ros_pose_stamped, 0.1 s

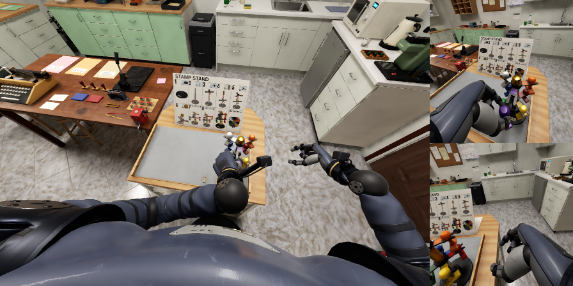R 426 -261 210, 20 64 -74, 95 -30 -1, 26, tips 15 19 124, 15 76 126, 6 44 74, -10 40 66, -21 40 59. L 348 -41 235, 32 -41 -85, -78 -63 1, 12, tips 15 -27 124, 15 -63 125, 6 -44 65, -10 -42 58, -21 -41 52. Base. Head 8 57. Camera 119 9 715, 54 8 -84, 14 -99 0
right_pose: {position: {x: 0.4260, y: -0.2611, z: 0.2105}, orientation: {x: -0.754, y: -0.550, z: -0.288, w: 0.214}}
right_gripper: {position: 0.0262}
right_thumb: {thumb_x: 0.0151, thumb_y: 0.0186, thumb_z: 0.1243}
right_index: {index_x: 0.0152, index_y: 0.0757, index_z: 0.1258}
right_middle: {middle_x: 0.0065, middle_y: 0.0438, middle_z: 0.0742}
right_ring: {ring_x: -0.0100, ring_y: 0.0401, ring_z: 0.0659}
right_little: {little_x: -0.0211, little_y: 0.0395, little_z: 0.0591}
left_pose: {position: {x: 0.3484, y: -0.0411, z: 0.2351}, orientation: {x: 0.868, y: -0.414, z: 0.245, w: 0.122}}
left_gripper: {position: 0.0121}
left_thumb: {thumb_x: 0.0152, thumb_y: -0.0266, thumb_z: 0.1241}
left_index: {index_x: 0.0152, index_y: -0.0629, index_z: 0.1253}
left_middle: {middle_x: 0.0065, middle_y: -0.0445, middle_z: 0.0650}
left_ring: {ring_x: -0.0096, ring_y: -0.0416, ring_z: 0.0576}
left_little: {little_x: -0.0213, little_y: -0.0411, little_z: 0.0524}
base: {forward: 0.0000, left: 0.0000, turn_left: 0.000}
head: {pan: 0.139, tilt: 0.998}

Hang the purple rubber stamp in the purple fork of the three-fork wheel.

right_pose: {position: {x: 0.4260, y: -0.2610, z: 0.2105}, orientation: {x: -0.754, y: -0.550, z: -0.289, w: 0.214}}
right_thumb: {thumb_x: 0.0153, thumb_y: 0.0178, thumb_z: 0.1243}
right_middle: {middle_x: 0.0065, middle_y: 0.0439, middle_z: 0.0739}
right_little: {little_x: -0.0217, little_y: 0.0396, little_z: 0.0585}
left_pose: {position: {x: 0.3574, y: -0.0471, z: 0.2330}, orientation: {x: 0.872, y: -0.407, z: 0.244, w: 0.117}}
left_gripper: {position: 0.0000}
left_thumb: {thumb_x: 0.0154, thumb_y: -0.0342, thumb_z: 0.1225}
left_index: {index_x: 0.0162, index_y: -0.0551, index_z: 0.1232}
left_middle: {middle_x: 0.0064, middle_y: -0.0446, middle_z: 0.0650}
left_ring: {ring_x: -0.0097, ring_y: -0.0417, ring_z: 0.0573}
left_little: {little_x: -0.0209, little_y: -0.0406, little_z: 0.0529}
